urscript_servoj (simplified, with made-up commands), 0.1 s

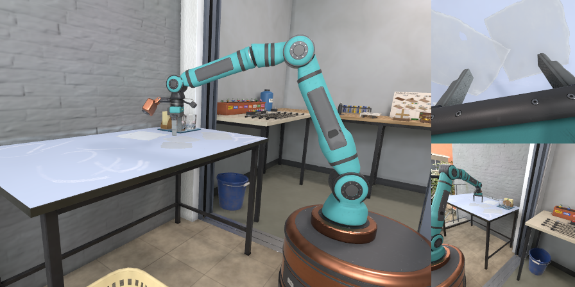R joints -16 21 89 0 70 -11, 819 210 808, 0 0 -100, -45 89 0, 107. Base. Camera 30 1199 1015, 49 -85 -20, -86 -51 4
servoj([-0.2715, 0.3630, 1.5540, -0.0040, 1.2241, -0.1940])
rq_move(6)
set_base([0.000, 0.000, 0.0000])

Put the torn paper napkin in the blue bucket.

servoj([-0.2709, 0.3757, 1.5793, -0.0040, 1.1865, -0.1943])
set_base([0.000, 0.000, -0.0003])
